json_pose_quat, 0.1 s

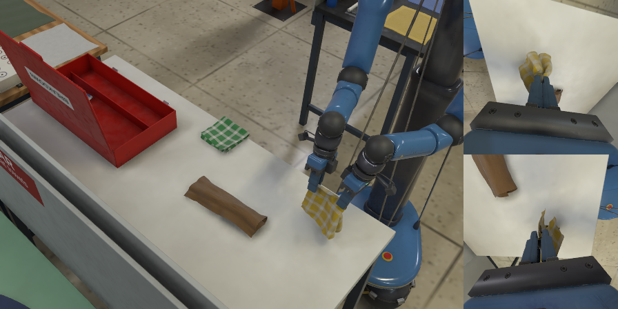R 554 -49 163, 22 6 -97, -98 0 -22, 10. L 552 55 170, 22 -15 -96, 98 0 22, 4. Base. Camera 1457 400 1305, -52 -46 -72, -68 74 3
{"right": {"position": [0.554, -0.049, 0.163], "rotation": [0.097, -0.706, 0.700, -0.057], "gripper": 0.010}, "left": {"position": [0.552, 0.055, 0.170], "rotation": [0.130, 0.708, 0.693, 0.025], "gripper": 0.004}, "base": [0.000, 0.000, 0.000]}

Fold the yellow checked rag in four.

{"right": {"position": [0.568, -0.049, 0.160], "rotation": [0.103, -0.708, 0.696, -0.057], "gripper": 0.006}, "left": {"position": [0.566, 0.055, 0.167], "rotation": [0.134, 0.708, 0.693, 0.028]}}
